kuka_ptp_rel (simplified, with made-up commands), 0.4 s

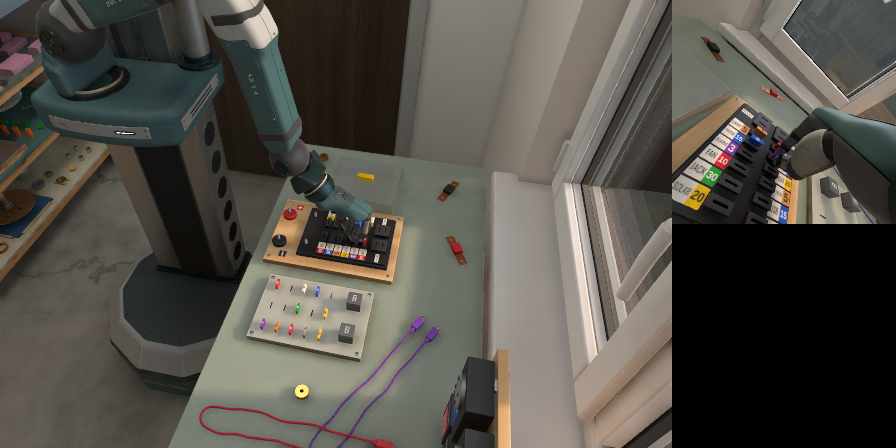R joints -82 56 111 -30 -1, 122 546 750, 2 9 -100, 13 99 9, 0, tips 13 43 122, 16 55 126, 7 45 62. Torso joints 645. Base. Camera 806 651 1533, -67 -14 -73, -21 98 -1

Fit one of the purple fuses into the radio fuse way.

PTP_REL {A1 0.03, A2 -0.08, A3 -0.42, A4 0.51, A5 -0.02}
SET_thumb({thumb_x -2.9, thumb_y -18.7, thumb_z 9.8})
SET_index({index_x -3.7, index_y 18.9, index_z 11.0})
